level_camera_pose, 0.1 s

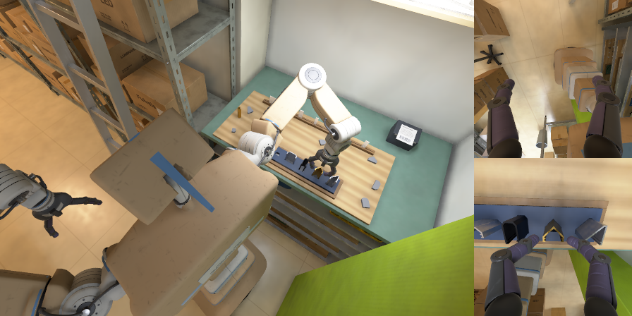R 369 878 480, 4 100 4, 81 -1 -58, 46, tips 0 -31 146, 0 31 146. L -526 724 218, 0 100 0, 70 0 72, 126, tips 0 75 146, 0 -74 147. Base. Camera 979, 0 85 53, 100 0 0
R592720370504600504581499442046t500500500i500500500 L368681305500600500570500572126t500500500i500500500 B500500500

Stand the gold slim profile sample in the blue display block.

R592710370504600504582499442044t500501500i500499500
